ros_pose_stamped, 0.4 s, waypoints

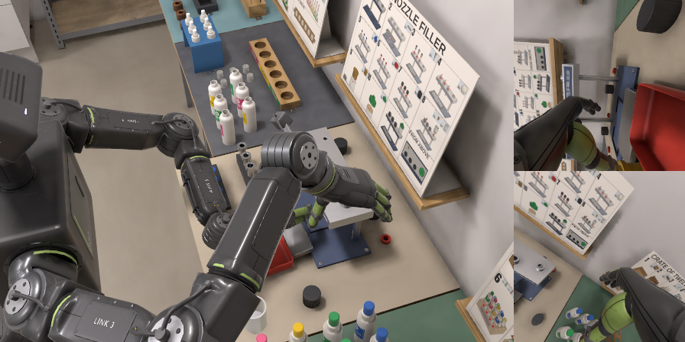R 554 -205 393, 0 0 -100, 100 0 0, 96, tips 15 -12 123, 21 106 124, 4 106 125, -13 107 122, -28 104 102. L 526 60 80, 40 65 -64, -92 32 -24, 92, tips 15 6 124, 24 -100 125, 6 -102 125, -10 -40 66, -21 -39 60. Base. Camera 287 -735 1151, 15 66 -74, 96 -27 -5
right_pose: {position: {x: 0.5544, y: -0.2045, z: 0.3933}, orientation: {x: -0.707, y: -0.707, z: 0.000, w: 0.001}}
right_gripper: {position: 0.0960}
right_thumb: {thumb_x: 0.0150, thumb_y: -0.0120, thumb_z: 0.1231}
right_index: {index_x: 0.0211, index_y: 0.1056, index_z: 0.1242}
right_middle: {middle_x: 0.0039, middle_y: 0.1063, middle_z: 0.1253}
right_ring: {ring_x: -0.0125, ring_y: 0.1067, ring_z: 0.1216}
right_little: {little_x: -0.0282, little_y: 0.1043, little_z: 0.1022}
left_pose: {position: {x: 0.5255, y: 0.0600, z: 0.0802}, orientation: {x: -0.565, y: 0.708, z: 0.145, w: 0.397}}
left_gripper: {position: 0.0921}
left_thumb: {thumb_x: 0.0153, thumb_y: 0.0059, thumb_z: 0.1240}
left_index: {index_x: 0.0240, index_y: -0.1005, index_z: 0.1255}
left_middle: {middle_x: 0.0060, middle_y: -0.1021, middle_z: 0.1253}
left_ring: {ring_x: -0.0096, ring_y: -0.0401, ring_z: 0.0659}
left_little: {little_x: -0.0214, little_y: -0.0388, little_z: 0.0596}
base: {forward: 0.0000, left: 0.0000, turn_left: 0.000}

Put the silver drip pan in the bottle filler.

right_pose: {position: {x: 0.5543, y: -0.2038, z: 0.3935}, orientation: {x: -0.707, y: -0.707, z: 0.001, w: 0.001}}
left_pose: {position: {x: 0.5093, y: 0.1080, z: 0.0983}, orientation: {x: -0.579, y: 0.753, z: 0.110, w: 0.293}}
left_gripper: {position: 0.0499}
left_thumb: {thumb_x: 0.0153, thumb_y: -0.0185, thumb_z: 0.1243}
left_index: {index_x: 0.0239, index_y: -0.0800, index_z: 0.1254}
left_middle: {middle_x: 0.0059, middle_y: -0.0817, middle_z: 0.1252}
left_ring: {ring_x: -0.0097, ring_y: -0.0401, ring_z: 0.0659}
left_little: {little_x: -0.0212, little_y: -0.0388, little_z: 0.0597}
base: {forward: -0.0001, left: 0.0001, turn_left: 0.000}
